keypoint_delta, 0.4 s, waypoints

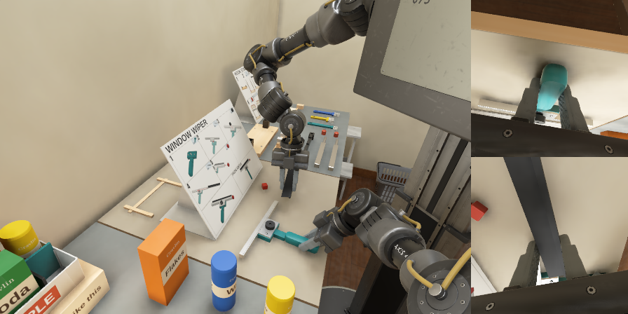R 183 529 715, 1 98 -19, 95 -7 -30, 28. L 205 576 522, -49 83 27, -48 0 -87, 25. Base. Camera 594, 1 51 86, 100 -2 0

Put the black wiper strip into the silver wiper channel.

R515541532497497523440506533 L500500500511499521488500479 B500500500
